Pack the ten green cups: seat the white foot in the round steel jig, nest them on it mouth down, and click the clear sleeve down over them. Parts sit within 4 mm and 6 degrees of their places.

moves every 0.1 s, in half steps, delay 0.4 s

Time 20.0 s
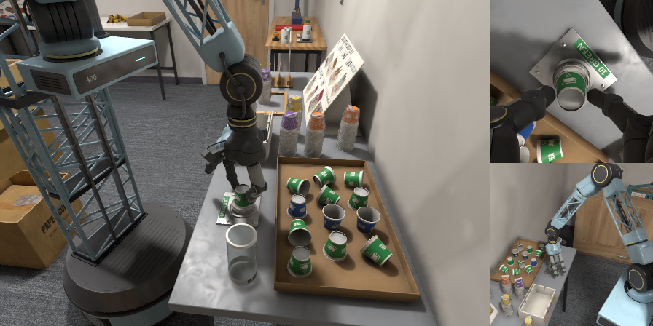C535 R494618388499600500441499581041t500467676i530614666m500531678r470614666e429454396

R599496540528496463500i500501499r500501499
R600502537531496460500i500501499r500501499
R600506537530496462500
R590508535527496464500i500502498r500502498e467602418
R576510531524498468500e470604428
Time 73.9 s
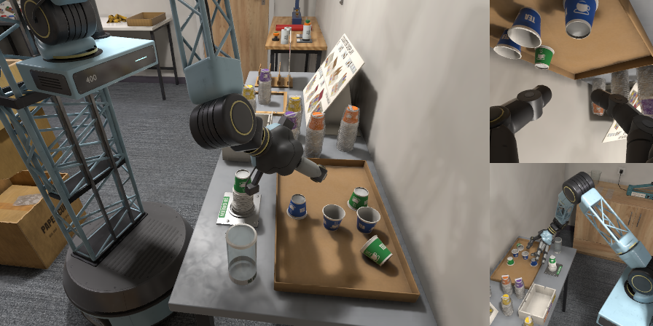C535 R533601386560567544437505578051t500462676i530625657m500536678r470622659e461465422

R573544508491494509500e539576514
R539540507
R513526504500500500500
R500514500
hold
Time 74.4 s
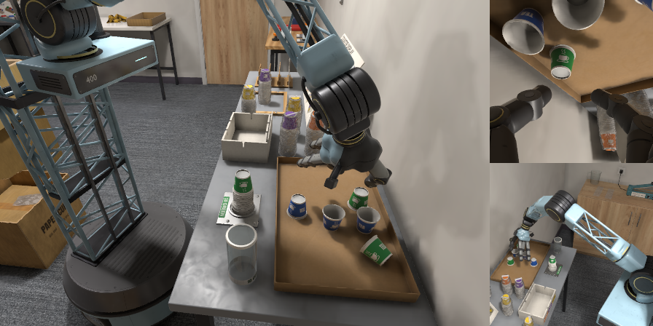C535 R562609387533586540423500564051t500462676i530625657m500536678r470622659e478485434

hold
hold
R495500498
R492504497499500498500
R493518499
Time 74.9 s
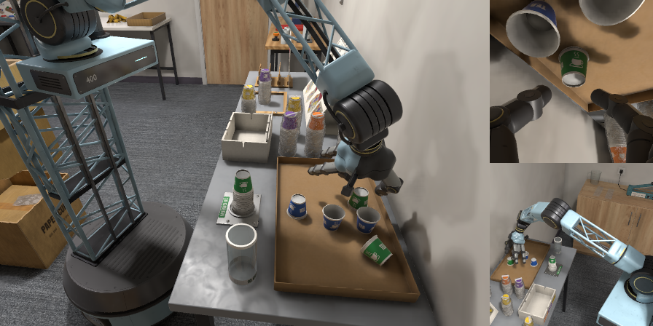C535 R568615388531587539422499563051t500462676i530625657m500536678r470622659e481493434

R496532502
R502538504
R505532504t500503499m500499500r500503498
R503520505t500506499m500496500
R502512504
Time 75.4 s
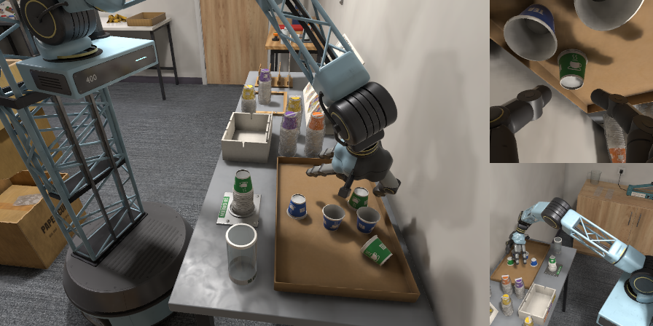C535 R567616388532587539422500563051t500462676i530625657m500536678r470622659e481493433

R501506502t500505500m500496500
Rt500504500m500496500
R500500500t500504500m500496500
Rt500504500m500496500
Rt500504500m500496500
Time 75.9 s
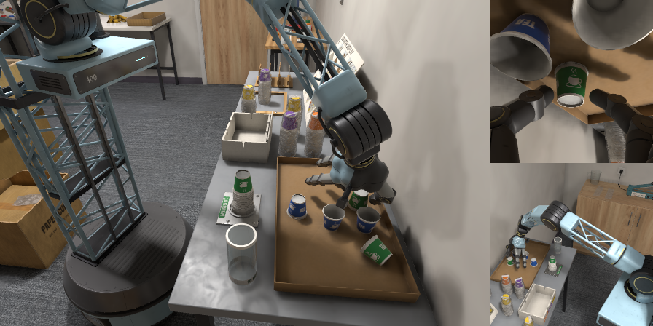C535 R567624389532587539422500563045t500466676i530625657m500533678r470624657e482497433

R500498500t500499500m500499500
R500484500t500501500i500497503m500498500r500497503
R496466500i500495504m500498499r500495505
R479440499500496500500i500495504m500497499r500493506
R462422499500488500500r500496503e480438510
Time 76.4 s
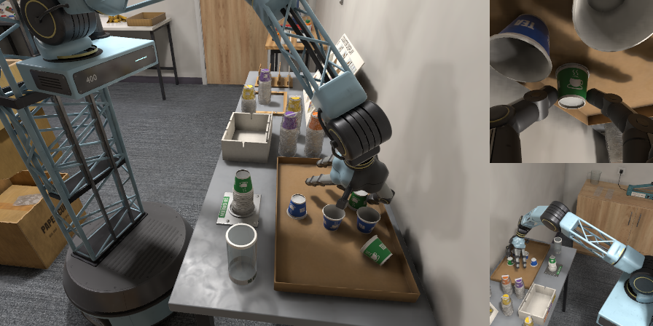C535 R567624389532587539423500563035t500471676i530625657m500529678r470625657e482498432

R438420498500476500500t500502500i500496503r500499501e478438505
R419432496501468502500r500498501e474442497
R407446493501464502500r500497502e472446494
R401456494501464502500r500499501e472450494
R397464496501466502500i500499501r500499501e472454494
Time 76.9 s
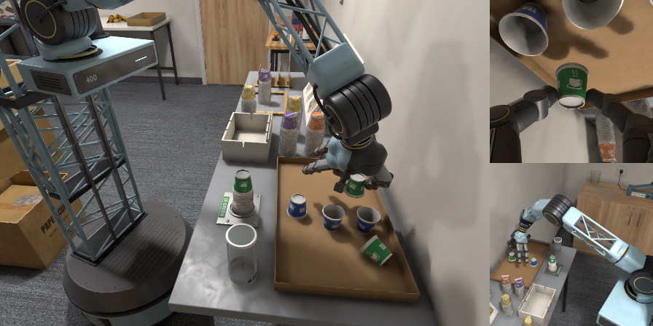C535 R561610389530587540419501558035t500470676i530619661m500528678r470618663e479488434

R395468497501466502500e471456497
R393472496501466502500t500502499r500500499e473460496
R391476497502468504500r500500499e474462497
R391482497502466504500r500499500e476466497
R393484496501464502500e477470498
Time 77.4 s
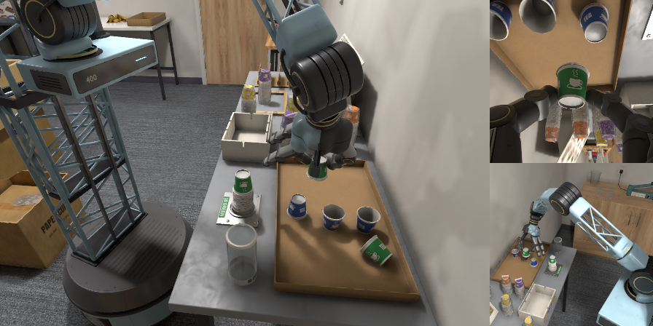C535 R535597388516587547405501530034t500471676i530616664m500528678r470617664e471472434

R399490495501466502500e479472497
R409496497501474502500e483478497
R436504497499484503500e489488496
R462512499
R484510499
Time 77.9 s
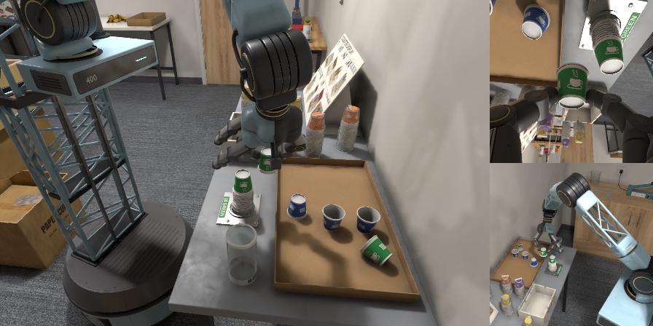C535 R506592387501587550400501500034t500472675i530616664m500528678r470615664e463461433

R496504500501500502500
hold
R500500500
hold
R501508497
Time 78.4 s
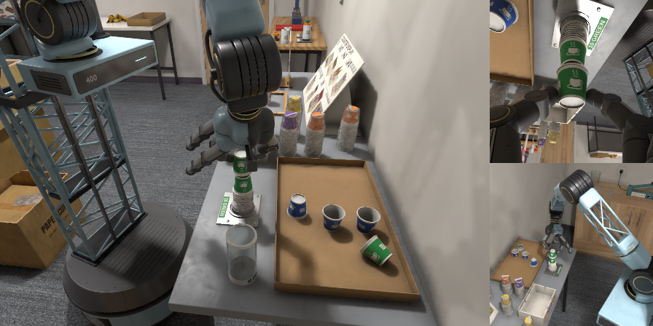C535 R494593387495587549400500490034t500472675i530616664m500528678r470615664e460457433

R501520497
R502536499
R500544500
R500544500
R499538498t500501500m500498500
R499524498m500499500
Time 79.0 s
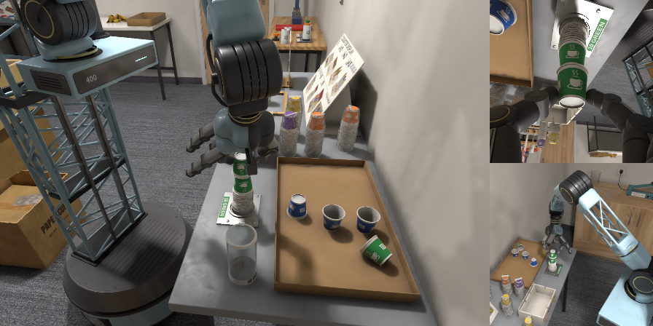C535 R494594387495587550400500490034t500472675i530616664m500528678r470615664e461459432

R498512501t500499500m500501500
hold
R500502500t500499500m500501500
Rt500499500m500501500
R500500500t500497500m500503500
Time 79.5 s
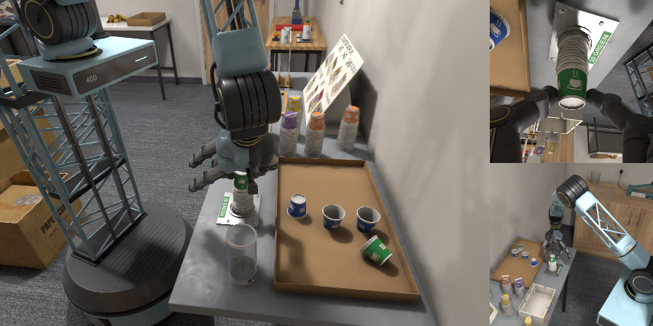C535 R494605386495587550400500490034t500471676i530616664m500528678r470615664e464465429

hold
Rt500496500i500502498r500502498
R500496500i500505496r500506496
R501484497t500495500i500507495m500503500r500507495
R505466493498498501500t500494500i500506495m500504500r500506496
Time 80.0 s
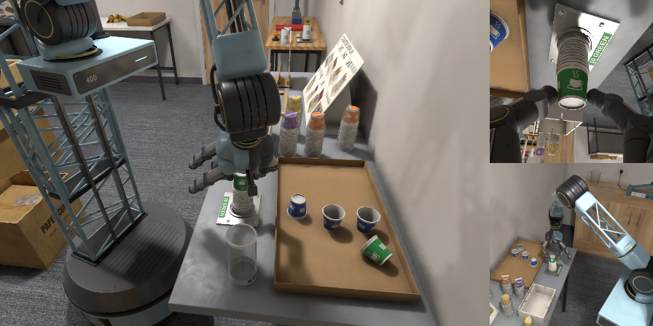C535 R494606387495587550400500490038t500470676i530616664m500531678r470615664e465465428

R527448482493494499500i500504497m500504500r500504497
R552442469487488496500i500502498
R579462457477480489500r500501499
R594490452470474489500e525516532
R601510451470474489500e534532527
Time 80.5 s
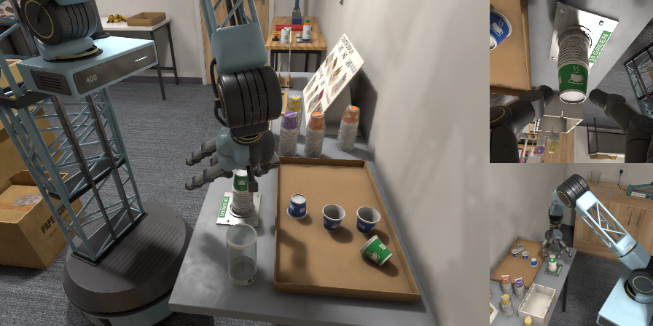C535 R494603386495587549401500490048t500464676i530623659m500535678r470622659e464463429

R603522452470476489500r500502498
R601530451471478488500
R600534454473480487500
R598538455473480487500
R597542453471480488500
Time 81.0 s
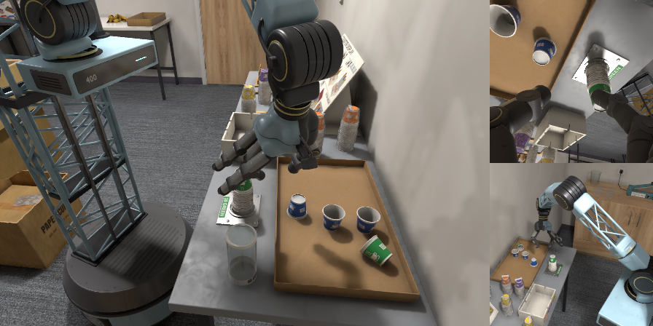C535 R515595374495596529404503471053t500461676i530624657m500537678r470623659e468465436

R595546454470478486500
R595548456471478488500
R587548460477482489500
R576548464482488491500
R550540475489494492500
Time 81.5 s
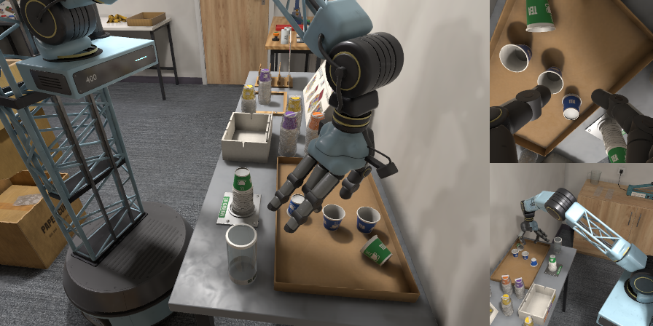C535 R543604361501600504413503451053t500461676i530624657m500537678r470623659e477481436

R524528486
R506512495
hold
hold
R495516498500502500500
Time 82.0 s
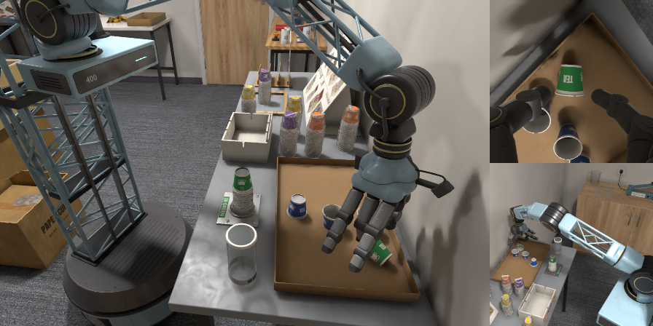C535 R564616350509599487421499439053t500461676i530624657m500537678r470623659e483500434

R491534496
R493540495
R498530496t500502500m500498500r500502498
R500522500t500505500m500495500
R500516500
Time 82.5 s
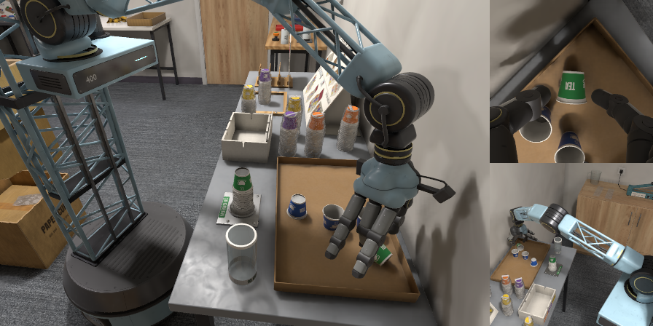C535 R565618350510599486421500439053t500461676i530624657m500537678r470623659e483502433

Rt500505500m500495500
R500500500t500505500m500495500
Rt500505500m500495500
Rt500505500m500495500
R500498500t500501499i500499501m500497499r500502498
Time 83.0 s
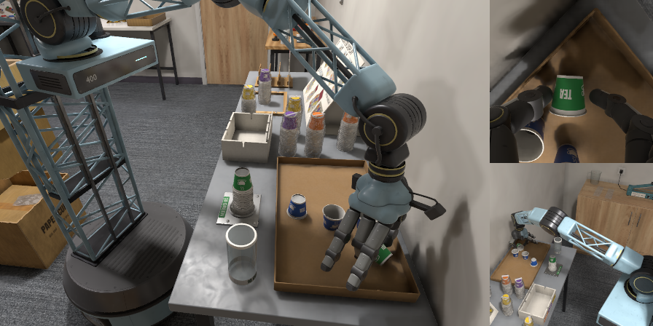C535 R564627349510599486420500440046t500464676i530624657m500533678r470622659e484506431

R496486500i500496504r500500499
R484474499499498498500i500494505r500499501e497470513
R453468499499490498500t500502500i500496504
R421474500500480500500
R402482496500476500500i500497502r500500499
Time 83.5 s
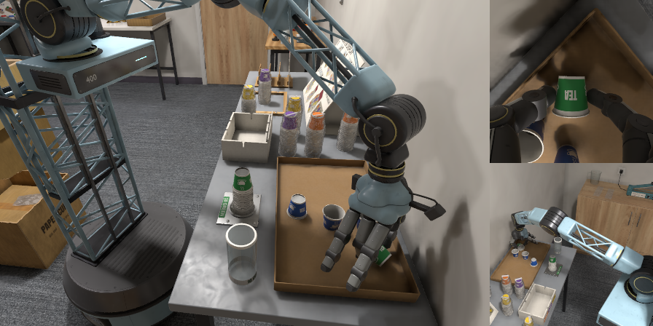C535 R564627349510599486420500440038t500468676i530624657m500530678r470622660e484506431

R394494500500476500500i500498501
R402506501500474500500
R412512500501474502500i500498501r500497502
R440518497501478502500
R469520500500486500500
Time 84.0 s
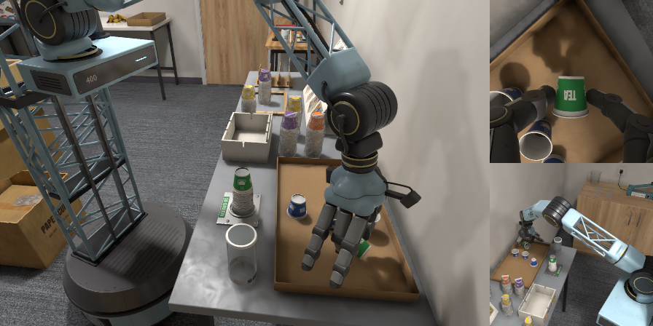C535 R549620348513598487429500430038t500468676i530619662m500529678r470620661e479489432

R489518501500494500500
R496516500501498502500
R502512499t500501500m500499500
R502506499t500499500m500501500r500501500
hold
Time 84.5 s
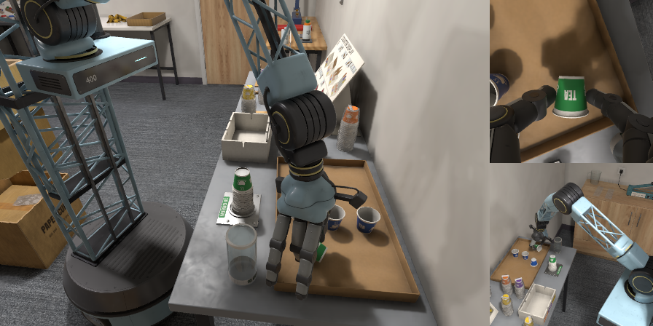C535 R530624348516598489445500417038t500468676i530615664m500529678r470616663e469476424

Rt500498500m500501500
Rt500498500m500502500r500499500
Rt500496500m500503500r500500499
Rt500496500i500502499m500504500
Ri500505496r500505496
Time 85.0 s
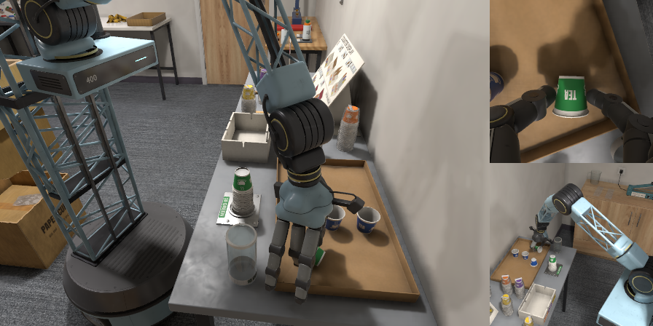C535 R529627348516598490446500416039t500468676i530615664m500530678r470617663e470478423

Ri500507495m500502500r500506496
Ri500506495r500505496
Rt500499500i500504496m500502500r500504497
R498488501502500504500t500497500i500502498m500504500
R500476500504500507500
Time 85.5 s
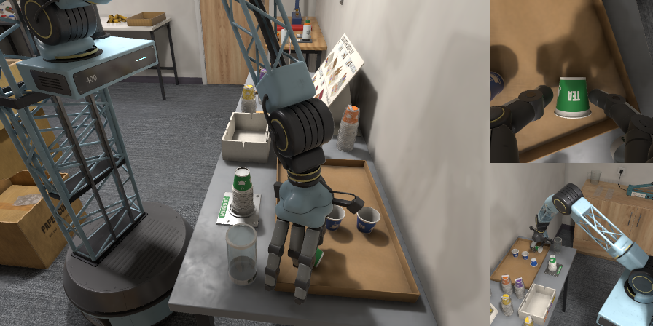C535 R529627348516598490446500416046t500464676i530617663m500533678r470617663e470478423

R504470500510498515500
R507472496517498525500
R510478493518498531500
R512484494519498533500
R511492495520498530500
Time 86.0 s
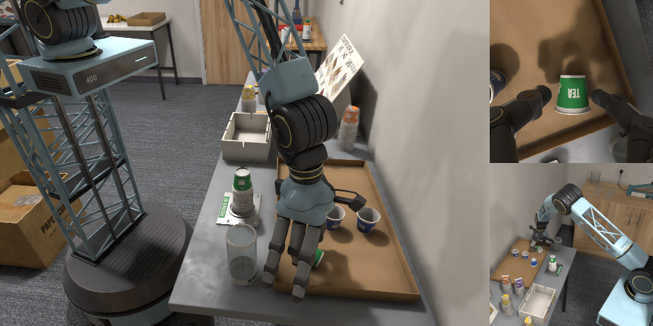C535 R529625348514599491446500416052t500462676i530624657m500537678r470625657e470478424

R508498494519498528500
R506500495517498525500
R505500497513498520500
R502502499509500513500
R500502500506500508500
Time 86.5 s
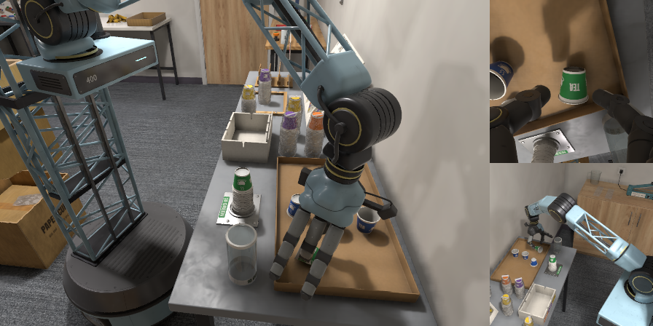C535 R531618348487599507447499415055t500460676i530624657m500538678r470625657e476494421

hold
hold
hold
R494518496
R491536496
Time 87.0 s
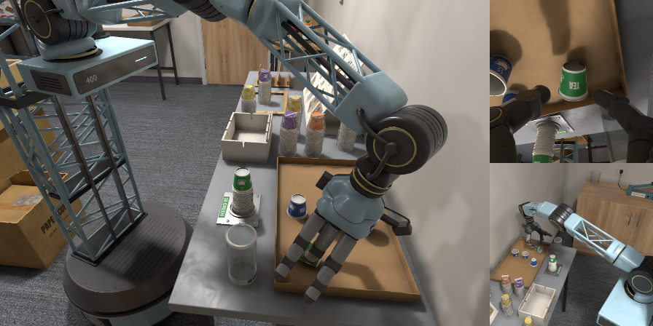C535 R532618347472594517448499415055t500460676i530624657m500538678r470625657e476511413

R490540498503500501500
R494530501t500502500m500498500
R496520502t500505500m500495500
R499514503
Rt500505500m500495500
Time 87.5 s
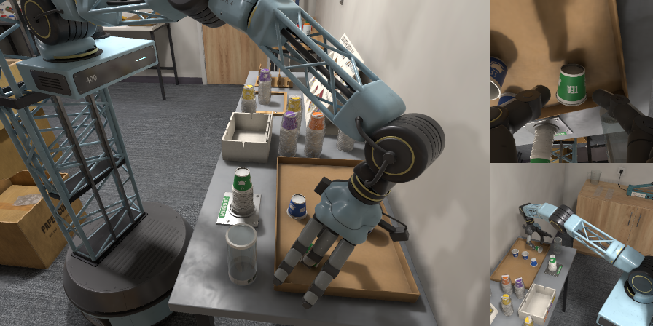C535 R531622347471594517448500415055t500460676i530624657m500538678r470625657e476514412

Rt500505500m500495500
Rt500505500m500495500
R500500500t500505500m500495500
R500498500t500501500m500499500
R500484500t500501499i500498502m500497499r500498501
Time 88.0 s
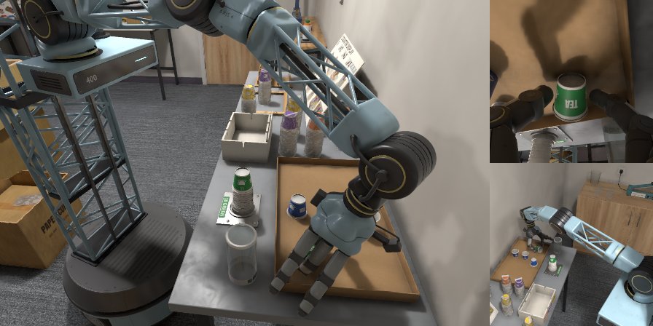C535 R530627347470594518448500415046t500465676i530624657m500533678r470625657e476517411

R498464501499500498500i500495504r500497503
R495432503500496491500t500503499i500494505m500496499r500497503e503428532
R492406506502490481500i500494505r500494505e500394545
R488406513504486473500r500497502e491382549
R480422514504484469500i500497502e484386548
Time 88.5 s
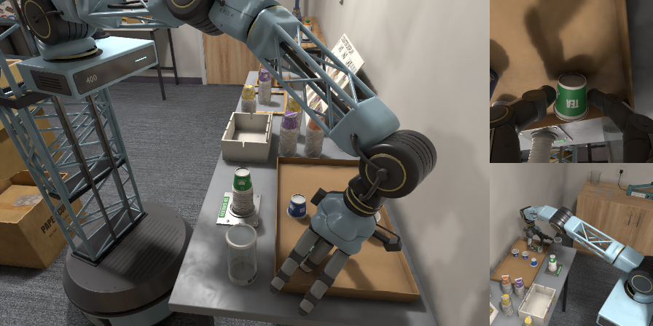C535 R530626347470594518448500415039t500468676i530624657m500530678r470624658e476516411

R477436516505484466500e470388533
R475446522504482464500
R470452524505480462500
R465458529506480459500
R461462533505480457500
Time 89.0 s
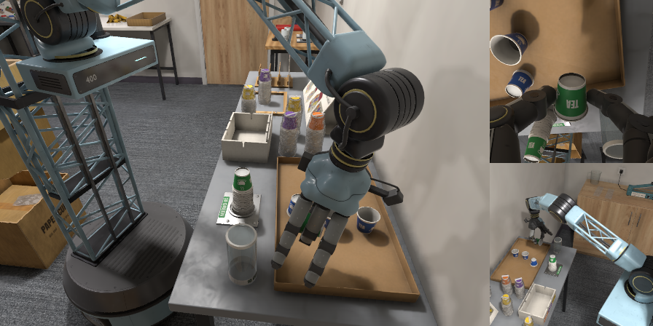C535 R527605349487597518458512410038t500469676i530617663m500529678r470615665e475490422

R458468537507478456500
R454472541508476453500
R452480542508476453500
R450486543508478453500e418464450
R451492545508476453500
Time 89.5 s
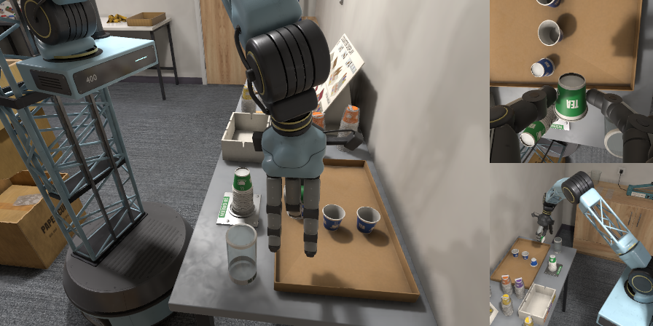C535 R520593357521595523483527405037t500469676i530616664m500529678r470614666e457460422

R451498545509476451500
R451504545510474450500
R454510541509474448500
R457514540510472445500
R461518533510472445500
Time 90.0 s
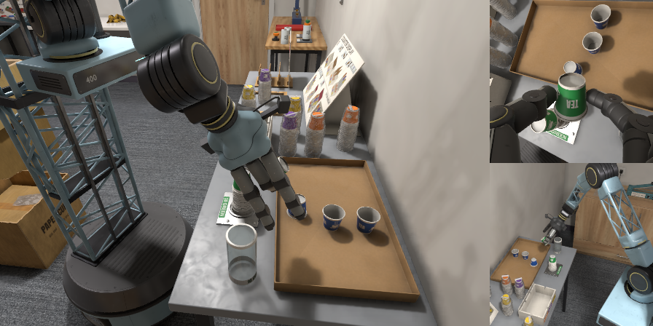C535 R509588368549580534514532406037t500469676i530616664m500529678r470614666e434446410

R466522526510474445500e476588409
R473528523510474450500
R480532519509476455500
R487532509507484470500
R493528504504492482500
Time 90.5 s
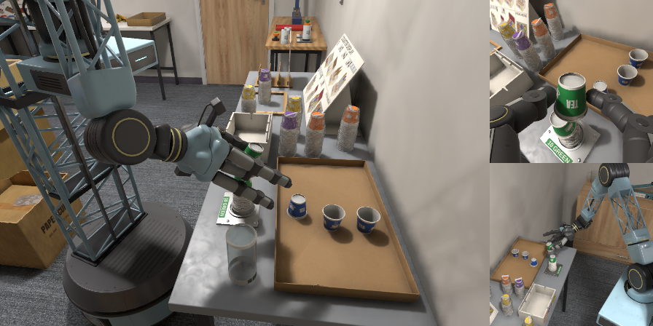C535 R496589381570544556553519418037t500469676i530616664m500529678r470614666e420456388

R499514503503496492500
R500506500
hold
hold
R497510499503500501500
